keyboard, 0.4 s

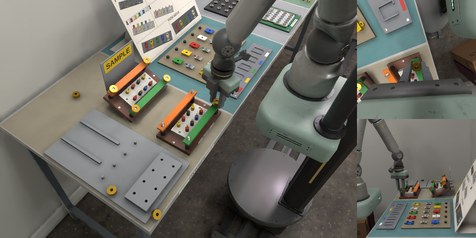R 134 686 650, 0 100 0, 65 0 -76, 25. Base. Camera 755, 1 77 64, 100 -2 0

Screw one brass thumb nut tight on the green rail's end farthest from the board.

> q18 z10
